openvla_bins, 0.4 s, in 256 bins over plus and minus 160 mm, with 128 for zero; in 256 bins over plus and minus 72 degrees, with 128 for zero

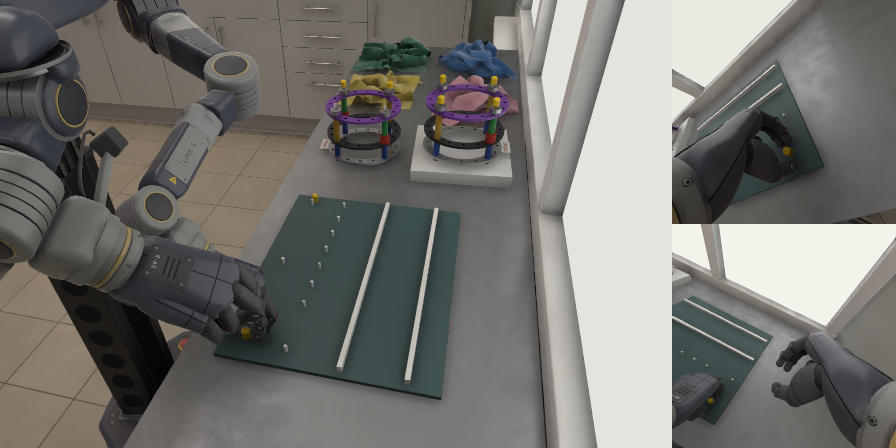R -122 92 556, 10 53 84, 98 7 -16, 24, tips 15 27 125, 24 66 125, 7 67 125, -10 40 66, -22 39 60. L -144 167 800, 4 79 62, -99 -7 16, 25, tips 15 -27 125, 24 -66 125, 6 -67 125, -10 -40 66, -21 -39 59. Base. Camera 641, -4 -79 -62

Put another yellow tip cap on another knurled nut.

128 128 128 128 128 128 65 128 128 128 128 128 128 128 128 128 128 128 128 128 128 128 128 128 128 128 128 128 37 128 123 128 127 131 128 128 132 128 128 128 128 128 128 128 128 128 128
